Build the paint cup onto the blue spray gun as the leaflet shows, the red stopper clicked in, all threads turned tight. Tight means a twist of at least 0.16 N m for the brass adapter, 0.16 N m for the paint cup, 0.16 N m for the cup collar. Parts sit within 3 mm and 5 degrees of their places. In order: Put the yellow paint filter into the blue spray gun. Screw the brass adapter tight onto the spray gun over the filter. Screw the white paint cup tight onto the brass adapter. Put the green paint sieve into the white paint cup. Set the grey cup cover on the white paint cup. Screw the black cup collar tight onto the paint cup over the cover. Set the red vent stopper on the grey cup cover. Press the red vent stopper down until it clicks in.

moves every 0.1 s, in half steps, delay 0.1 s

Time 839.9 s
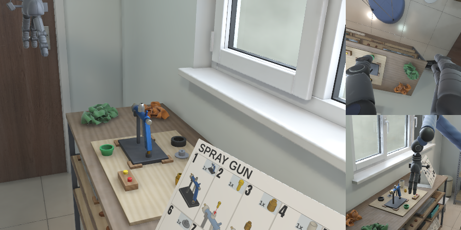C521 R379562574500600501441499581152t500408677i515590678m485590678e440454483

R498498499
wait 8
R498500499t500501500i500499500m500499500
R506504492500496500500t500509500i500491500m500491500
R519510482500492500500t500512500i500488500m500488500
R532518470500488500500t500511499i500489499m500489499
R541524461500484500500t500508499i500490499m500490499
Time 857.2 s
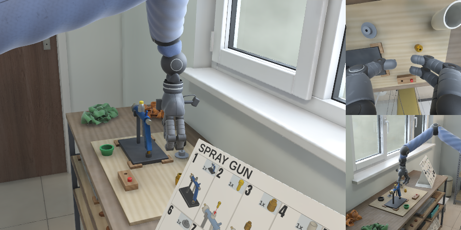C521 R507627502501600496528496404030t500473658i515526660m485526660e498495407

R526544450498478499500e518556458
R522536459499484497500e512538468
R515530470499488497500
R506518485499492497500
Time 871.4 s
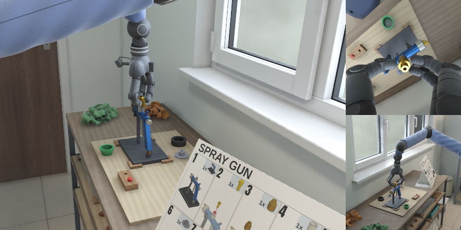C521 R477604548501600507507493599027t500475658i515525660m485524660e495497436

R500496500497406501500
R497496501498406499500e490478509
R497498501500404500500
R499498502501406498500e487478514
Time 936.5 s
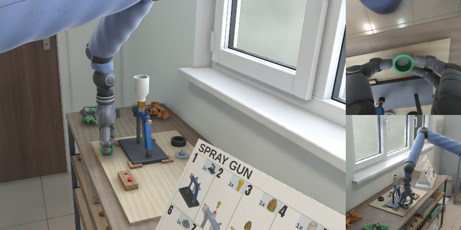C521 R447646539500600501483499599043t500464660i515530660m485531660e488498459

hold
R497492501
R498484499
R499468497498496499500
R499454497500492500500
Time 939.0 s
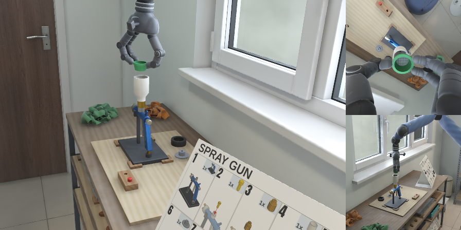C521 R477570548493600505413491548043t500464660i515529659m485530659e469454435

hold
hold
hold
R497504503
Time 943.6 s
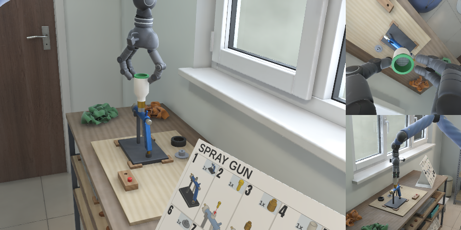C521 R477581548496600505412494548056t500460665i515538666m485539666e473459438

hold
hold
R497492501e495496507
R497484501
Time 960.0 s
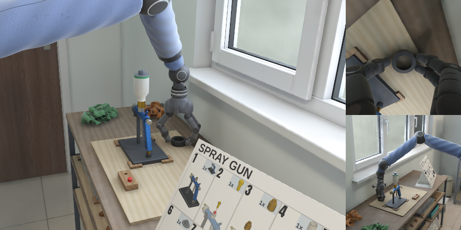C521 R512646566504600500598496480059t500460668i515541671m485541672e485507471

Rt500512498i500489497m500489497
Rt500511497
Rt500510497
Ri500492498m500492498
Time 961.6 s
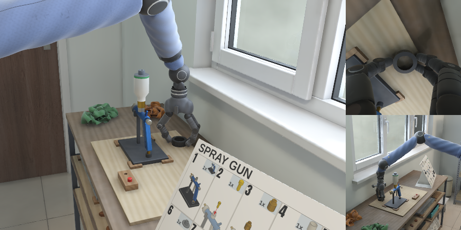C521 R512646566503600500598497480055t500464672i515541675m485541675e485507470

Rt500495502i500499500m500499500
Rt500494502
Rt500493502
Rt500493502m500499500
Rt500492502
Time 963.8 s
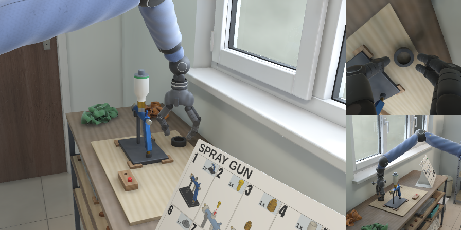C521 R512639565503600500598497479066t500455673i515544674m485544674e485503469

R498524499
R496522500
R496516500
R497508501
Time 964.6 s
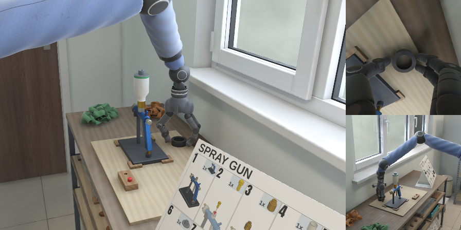C521 R512646565503600500598497479057t500460671i515539672m485539672e486507470

R497502501t500505498i500497499m500497499
Rt500500496i500500496m500500496
Rt500501500i500498498m500498498
Rt500505500i500495499m500496499
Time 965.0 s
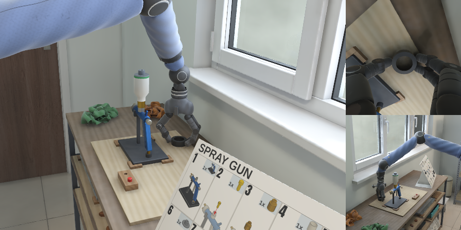C521 R512646565503600500598497479055t500461667i515539669m485538669e486507470

Rt500511500i500491500m500492500
Rm500492499
Rt500511496i500492497m500492497
Rt500511495i500492496
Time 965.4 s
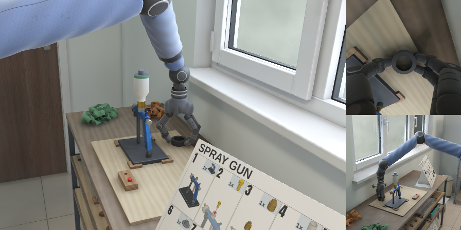C521 R512646565503600500598497479051t500463669i515536670m485536669e486507470

hold
Rt500510495m500493497
R496494500i500492497m500492497
R496488500
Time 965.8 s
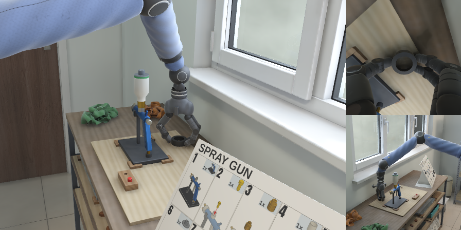C521 R512646565503600500598497479051t500463667i515537668m485536668e486507470

R496474498
R494456498
R491436496
R487420494t500511495i500492496m500492496
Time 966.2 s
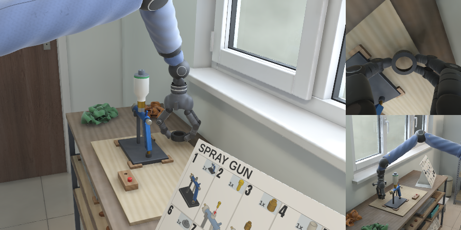C521 R511638565504600500598497479051t500463667i515536668m485536668e485501467

R483406493
R481396489
R478388490499500502500
R475384487501500503500
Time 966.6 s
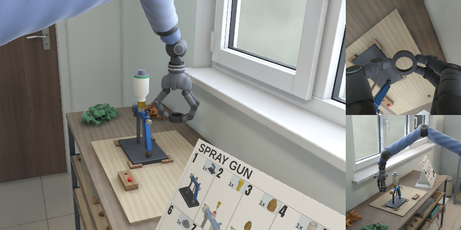C521 R507616563503600501598497479050t500463666i515536666m485536666e482487461

R473380486
R470380485
R465384485499498502500
R464390482
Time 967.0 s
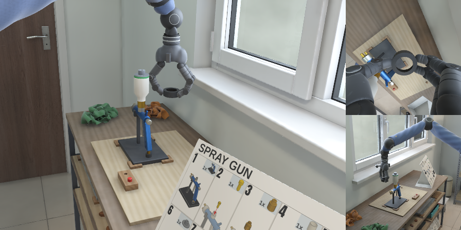C521 R501591559503600502598498479050t500463665i515537666m485536666e477472452

R459398480e469442476
R454408480
R450424478499498502500
R447442477
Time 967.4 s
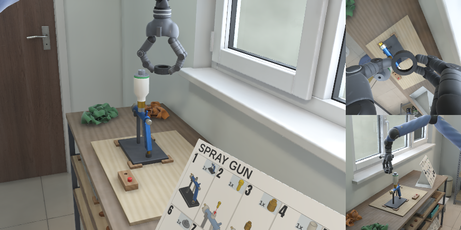C521 R492571554502600502598498480050t500463665i515537666m485536666e472460445

R443460475
R442476477
R447494481
R456508485
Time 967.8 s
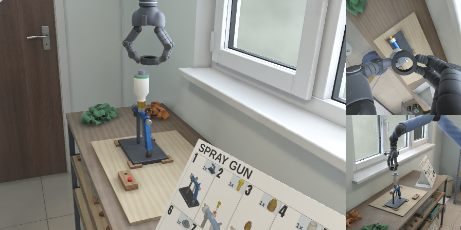C521 R480566549502600502598498481050t500463665i515537666m485536666e470456439

R469516491
R485522495
R494520499
R496516500
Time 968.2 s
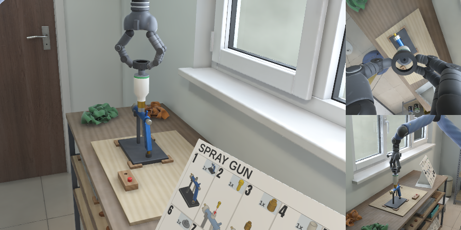C521 R477571548502600502598499480050t500463665i515537666m485536666e472458438

R496508500
hold
hold
R497502501499500497500
R499508502498500495500
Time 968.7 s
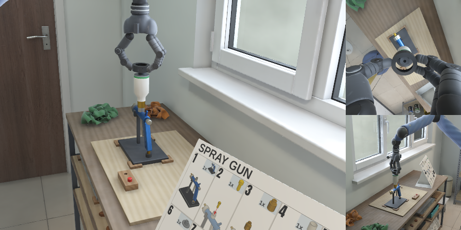C521 R476572548502600502598499480050t500463665i515537666m485536666e472458439

R497510501
R497508501499500497500
R498508499
R497508501
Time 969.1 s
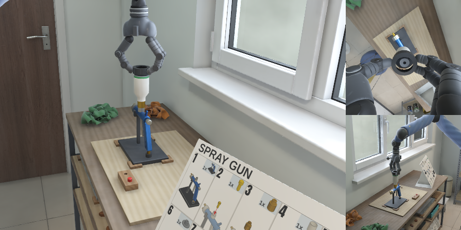C521 R477575548504600500598496481050t500463665i515537666m485536666e472459440

R497506501
R496506500
R496508500
R496508500
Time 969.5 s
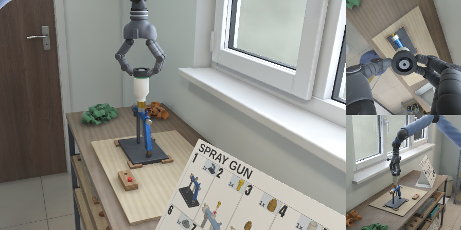C521 R477577548504600501598496481050t500463665i515537666m485536666e473460441

hold
R498500499
hold
hold
R497498501500542500500e507512505
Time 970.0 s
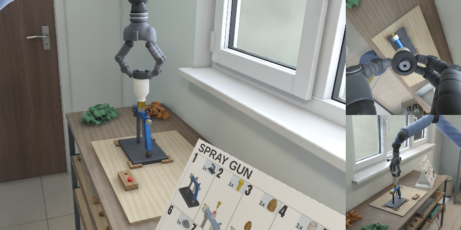C521 R477578548504600501598496481050t500463665i515536666m485536666e473460441

R497498501500584500500
R499498502500600500500
R499498502500602500500
R497498501500602500500e519530511
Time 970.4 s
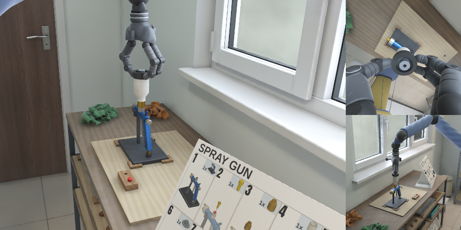C521 R477578548503600499570497429050t500463665i515536666m485536666e477466442

R498498499498602499500
R500498500498602499500
R500498500500600500500
R498498499501598498500e517530501
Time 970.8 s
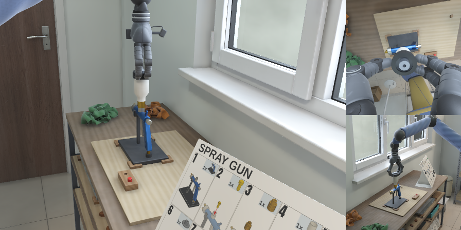C521 R477578548501600497501497400050t500463665i515536666m485536666e481472442

R499498497498598499500
R498498499500598500500i500493499m500493499
R498498499500596500500e519528495
R497498497500592500500e503502497
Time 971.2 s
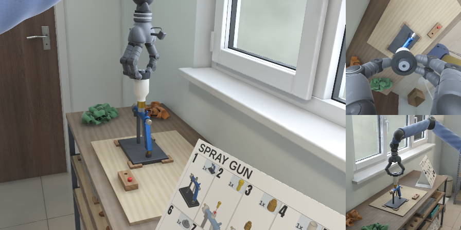C521 R477578548499600498433498425050t500463665i515536666m485536666e485478441

R496498498500588500500e500496496
R496498498500588500500
R497498497500590500500e517526492
R497498497500592500500
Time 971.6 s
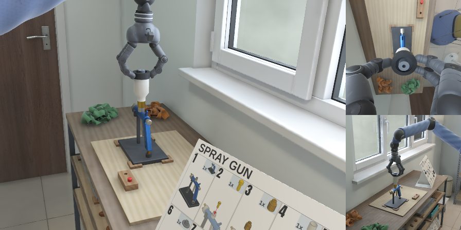C521 R477579548497600499401497484050t500463665i515536666m485536666e486479439

R494498498500588500500e508510492
R494498498500586500500e497492492
R494498498500586500500
R494498498500588500500e512518492
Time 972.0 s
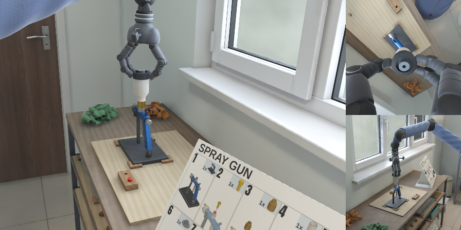C521 R477579548497600502413497548051t500463665i515536666m485536667e487480437

R494498498500590500500t500511495i500492497m500492497
R494498499500590500500e502502494
R494498499500586500500e495488496
R493496501500584500500
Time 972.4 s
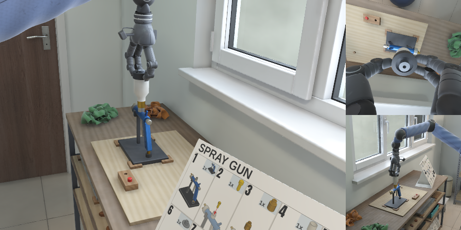C521 R477579547498600504462496592050t500464665i515537666m485537666e488481436

R494496499500584500500e506514501
R496498500500584500500e502506501
R493496501500588500500e492486503
R495496502500592500500e495492507
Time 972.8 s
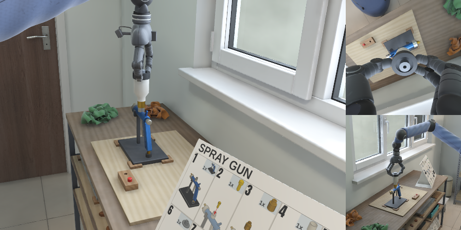C521 R477579548500600504525496597050t500464664i515537666m485537666e488480436

R495496502500590500500t500509497i500493498m500493498
R495496502500562500500t500504498i500497499m500497499
R497496501t500500501i500500501m500500501
Rt500499502i500502503m500502503
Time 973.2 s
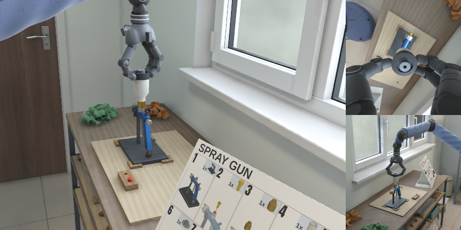C521 R477579548502600504571496571051t500463665i515537666m485537666e488482437

R496496500500500500500t500499505i500503506m500503506
hold
Rt500500502i500500502
Rm500499500
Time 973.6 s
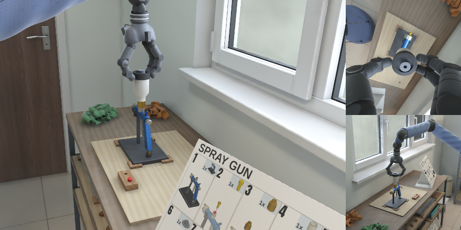C521 R476579548502600504571496570057t500461670i515540672m485541672e488482437

hold
R497498501t500499500
hold
Rt500499501
hold
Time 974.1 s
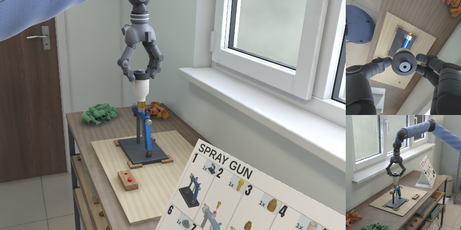C521 R477579548502600504571496571057t500460670i515540671m485540671e488482437

R497498501500498500500e497494501
R496498500500470500500t500498500i500501500m500501500e481464498
R496496498500434500500i500502500m500502500e476456496
R496494498500412500500t500498500
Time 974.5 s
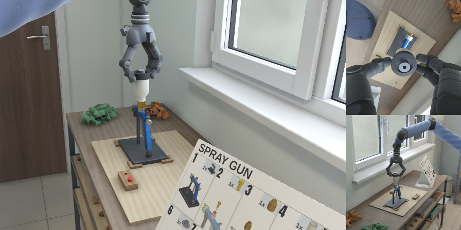C521 R477579548501600504552496585059t500459670i515540671m485540671e485475436

R498496499500406500500t500498500e489482500
R500498500500404500500
R500498500498402499500e485478504
R497498501499402497500
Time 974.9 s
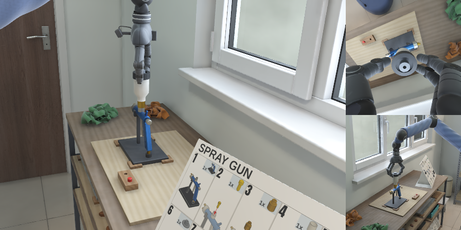C521 R477579547499600503482497598062t500457670i515541671m485541671e482471436

R497496501501406498500e483478508
R497496501500412500500
R498496499500416500500
R497498501500412500500
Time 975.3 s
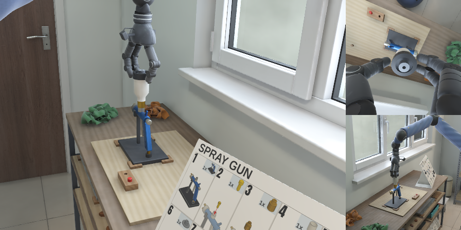C521 R477579548498600502424497565062t500457670i515541671m485541671e478465438

R499498502501406498500
R497498503501404498500
R497496501499404497500
R497496501501404498500e473472517
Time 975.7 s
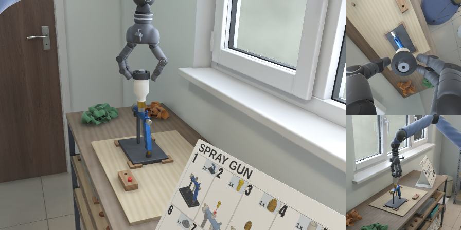C521 R477579548498600500400498499062t500457670i515541671m485541671e474461440

R497498501500402500500
R497498501501400498500
R497498503501398498500e468472514
R495496502501398498500
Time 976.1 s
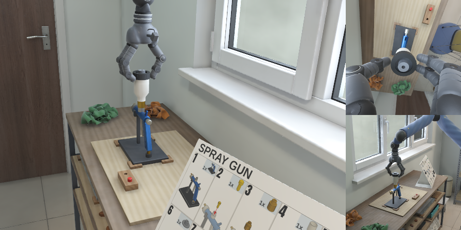C521 R478579548500600499428499431062t500457670i515541671m485541671e467453443

R495496502502400501500e466470513
R497496501502400501500
R496498500502398501500
R496498500501396498500
